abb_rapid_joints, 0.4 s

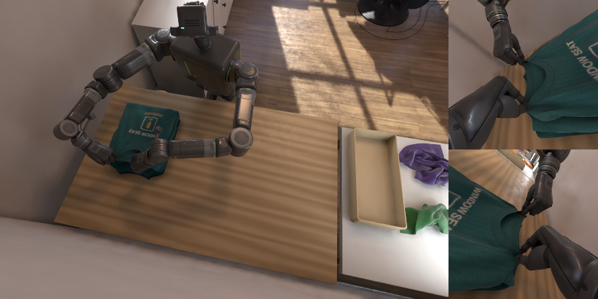R joints 99 20 -73 39 115 -87 -71, 651 -133 107, 0 7 -100, -1 100 7, 0, tips 15 38 125, 18 52 126, 6 45 63, -10 43 56, -22 42 51. L joints 99 26 -80 80 90 -58 -4, 607 12 106, 3 -5 -100, -54 84 -6, 0, tips 14 -40 126, 17 -51 125, 6 -45 63, -10 -43 56, -22 -42 51. Torso joints 179. Base. Camera 730 499 1070, -34 -21 -92, -49 87 -1
T_ROB_R: MoveAbsJ [98.7,20.4,-72.6,38.8,115.0,-86.8,-71.3], vmax, fine, tool0;
T_ROB_R: g_MoveTo 0.0;
T_ROB_R: Set_thumb [15.4,38.0,125.2];
T_ROB_R: Set_index [17.7,52.4,126.0];
T_ROB_R: Set_middle [6.1,44.8,63.0];
T_ROB_R: Set_ring [-10.0,43.2,55.7];
T_ROB_R: Set_little [-21.8,41.7,50.6];
T_ROB_L: MoveAbsJ [99.0,25.9,-80.5,80.2,90.2,-58.4,-3.6], vmax, fine, tool0;
T_ROB_L: g_MoveTo 0.0;
T_ROB_L: Set_thumb [14.2,-39.7,125.9];
T_ROB_L: Set_index [16.7,-50.6,125.3];
T_ROB_L: Set_middle [6.1,-45.1,62.8];
T_ROB_L: Set_ring [-9.9,-43.2,55.9];
T_ROB_L: Set_little [-21.7,-41.8,50.5];
Set_torso [179.1];
Set_base [0.0,0.0,0.0];

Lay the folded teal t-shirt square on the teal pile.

T_ROB_R: MoveAbsJ [99.3,15.8,-72.0,29.0,115.0,-88.4,-75.9], vmax, fine, tool0;
T_ROB_R: g_MoveTo 0.3;
T_ROB_R: Set_thumb [15.9,50.4,120.9];
T_ROB_R: Set_index [18.9,41.0,121.8];
T_ROB_R: Set_middle [6.2,44.6,63.1];
T_ROB_R: Set_ring [-10.1,43.5,55.5];
T_ROB_R: Set_little [-21.4,41.7,50.6];
T_ROB_L: MoveAbsJ [98.0,25.5,-79.6,77.4,91.0,-57.5,-7.3], vmax, fine, tool0;
T_ROB_L: Set_thumb [15.9,-53.7,121.7];
T_ROB_L: Set_index [18.8,-40.0,121.4];
T_ROB_L: Set_middle [6.1,-45.1,62.7];
T_ROB_L: Set_ring [-10.0,-43.5,55.8];
T_ROB_L: Set_little [-21.0,-41.0,51.1];
Set_base [0.1,0.0,0.0];
